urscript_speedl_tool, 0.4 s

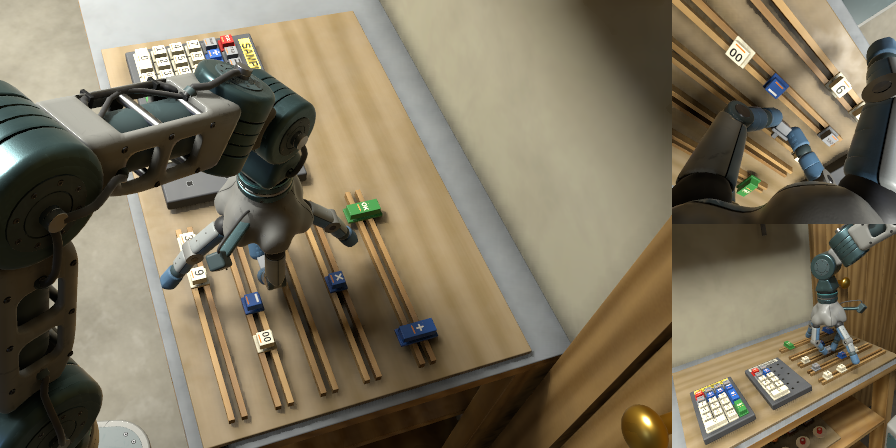R -11 807 505, 0 100 0, -33 0 95, 15, tips 0 -16 157, 113 0 146, 0 18 157, -113 0 146. Camera 865, 8 82 57, 100 -10 0

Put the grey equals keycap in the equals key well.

speedl(in_tool([-0.002, 0.001, 0.014, 0.00, 0.00, -0.02]), a=5)
rq_move(254)
set_thumb([0.000, 0.000, 0.000])
set_index([0.000, 0.000, 0.000])
set_middle([0.000, 0.000, 0.000])
set_ring([0.000, 0.000, 0.000])
